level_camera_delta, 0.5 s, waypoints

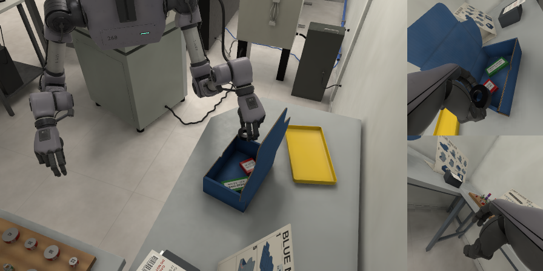R -462 812 651, 12 94 -31, 30 -33 -89, 54, tips 15 12 124, 24 81 125, 5 81 125, -11 40 66, -27 37 59. L 161 775 785, 8 100 1, -31 2 95, 48, tips 15 -15 124, 23 -79 125, 5 -76 125, -12 -43 56, -28 -40 51. Base. Camera 1695, 1 71 70, 100 -1 0

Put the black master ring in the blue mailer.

R501500500500500500499t500500500i500500500m500500500r500500500l500500500 L468503440500565501485t501489499i499508499m500505499r500500500l500500500
